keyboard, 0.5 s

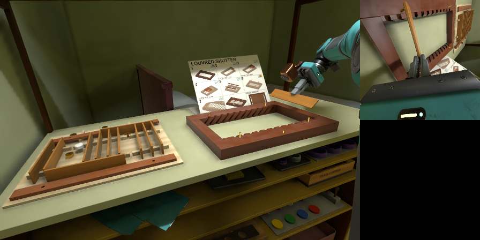R 478 224 791, -67 71 -21, -67 -71 -22, 5. Base. Camera 346, -2 37 93, 100 7 0

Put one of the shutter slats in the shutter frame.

> d2 f1 w1 x5 B 16 -56 0.0
